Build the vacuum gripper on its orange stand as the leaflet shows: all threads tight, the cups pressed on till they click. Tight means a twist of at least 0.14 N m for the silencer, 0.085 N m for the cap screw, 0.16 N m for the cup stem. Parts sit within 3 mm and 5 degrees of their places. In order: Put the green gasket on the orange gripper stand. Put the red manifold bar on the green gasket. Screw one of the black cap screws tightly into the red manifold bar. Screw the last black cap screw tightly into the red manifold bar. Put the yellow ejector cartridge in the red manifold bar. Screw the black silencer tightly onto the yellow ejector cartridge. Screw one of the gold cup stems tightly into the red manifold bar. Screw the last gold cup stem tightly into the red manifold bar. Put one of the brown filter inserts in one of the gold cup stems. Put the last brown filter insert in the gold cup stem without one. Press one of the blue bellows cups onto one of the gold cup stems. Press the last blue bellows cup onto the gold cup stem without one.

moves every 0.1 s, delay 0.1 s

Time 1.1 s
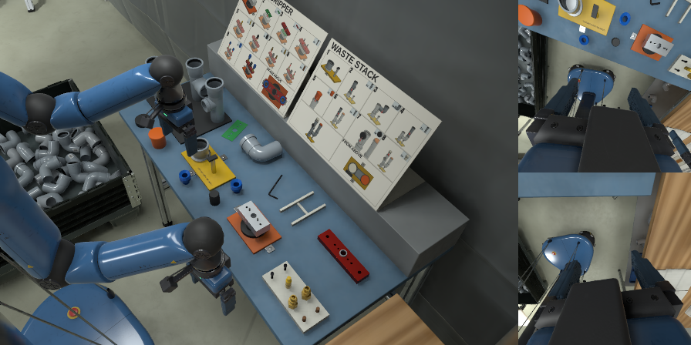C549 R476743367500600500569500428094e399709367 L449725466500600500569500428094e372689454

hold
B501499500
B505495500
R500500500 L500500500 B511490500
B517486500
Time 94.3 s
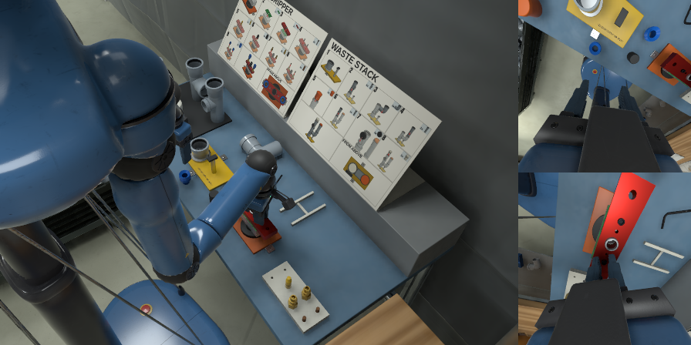C549 R502775439500600500532500595016e458715373 L443751477500600500581500441056e373714444

R500499500500441500491
R500500500500441500500
R499500500500445500484
R499500500500466500500
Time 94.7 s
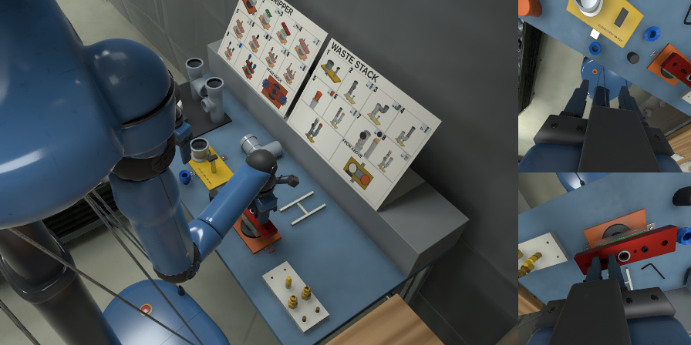C549 R502775439500600500447500584016e458715373 L443751477500600500581500441056e373714444

hold
R500500500
R500500500501504500500
R500500500501525500500
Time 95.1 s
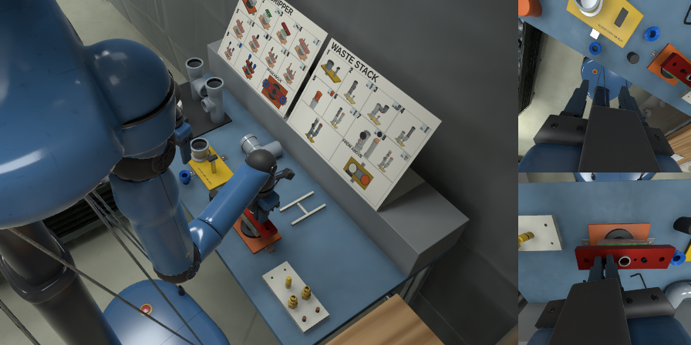C549 R502775439500600500432500573009e458715373 L443751477500600500581500441056e373714444

R500500500500547500500
R500500500500557500500
R500500500500559500500
R499500500500559500500
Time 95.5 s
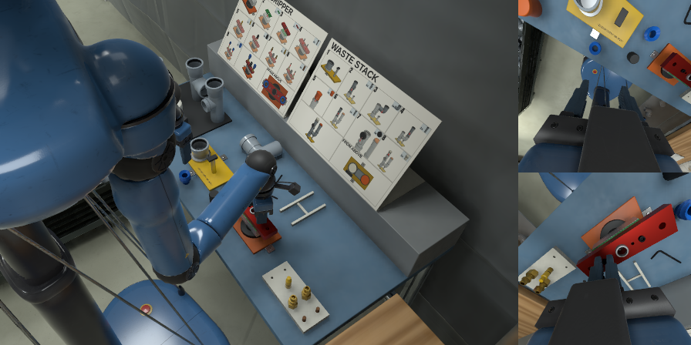C549 R502775439500600500506500600009e458715372 L443751477500600500581500441056e373714444

R499500501500558500500
R500500501500558500500
R500500501500559500500
R500500501500559500500
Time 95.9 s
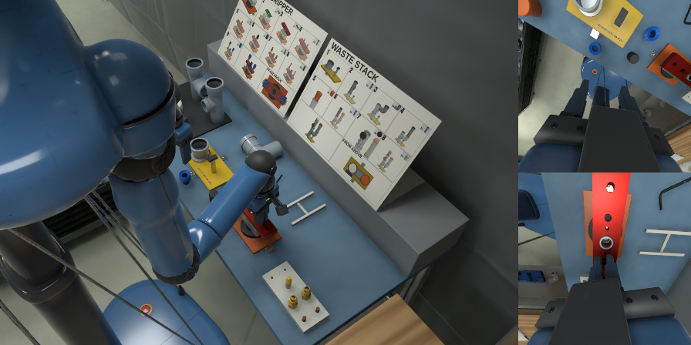C549 R502775439500600500574500567009e458715372 L443751477500600500581500441056e373714444

R500500502500559500500
R500500502500559500500
R501500502501559500500
R501500502501558500500
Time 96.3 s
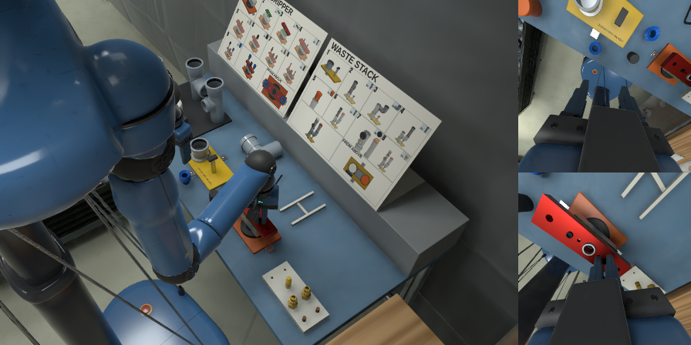C549 R502775439500600500596500472009e458715372 L443751477500600500581500441056e373714444

R501500502500559499500
R501500502500559499500
R502500502501559499500
R502500501501559500500
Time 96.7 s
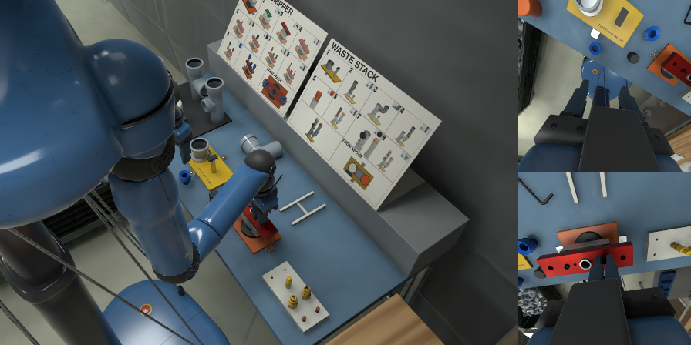C549 R501775439500600499548499412009e458715373 L443751477500600500581500441056e373714444

R502500501501558500500
R502500501500558499500
R502500501500559499500
R502500500500559499500
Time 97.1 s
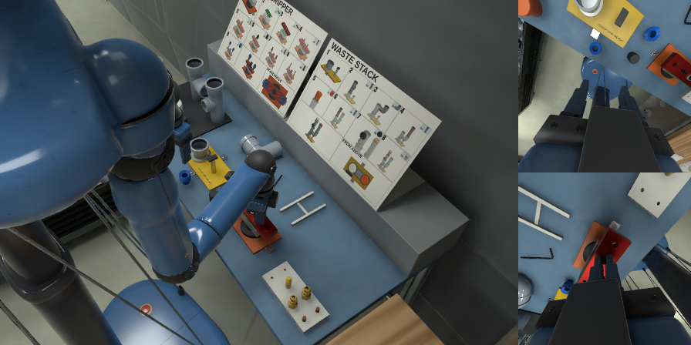C549 R501775439500600500462500407009e458715373 L443751478500600500581500441056e373714444

R502500500500559499500
R502500500500559499500
R501500500500559500500
R501500500500559500500
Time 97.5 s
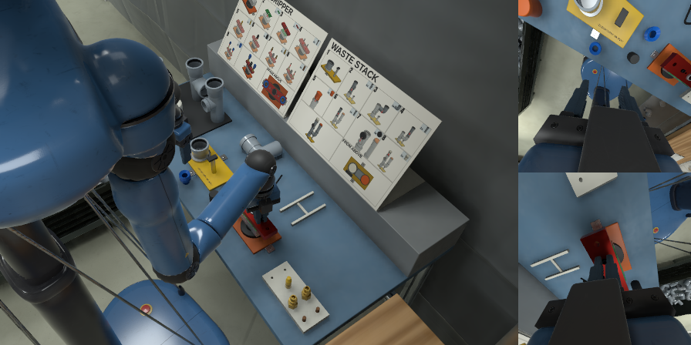C549 R502775439500600500404500472009e458715373 L443751478500600500581500441056e373714444

R501500500500555500514
R501500499500534500507
hold
hold
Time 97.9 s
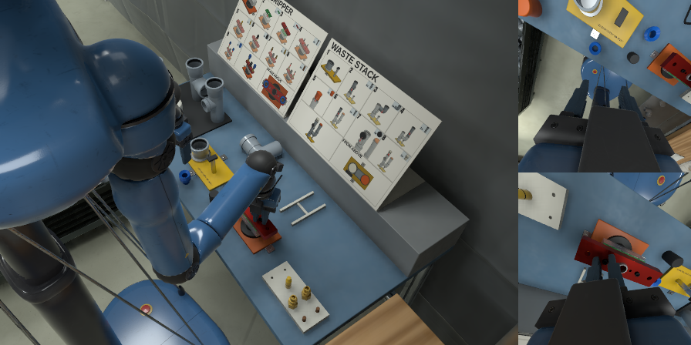C549 R502775439499600501406499535022e458715373 L443751477500600500581500441056e373714444

R500500500499500500500
hold
hold
hold
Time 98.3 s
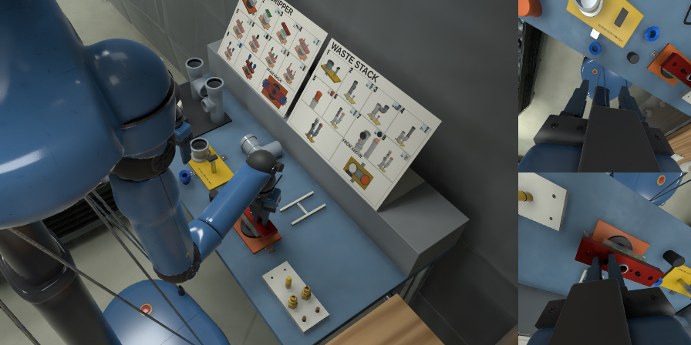C549 R502775439499600500406500535016e458715373 L443751477500600500581500441056e373714444

R499499500500475500500
R500499500501450500500
R500500500501442500500
R500500500500442500500
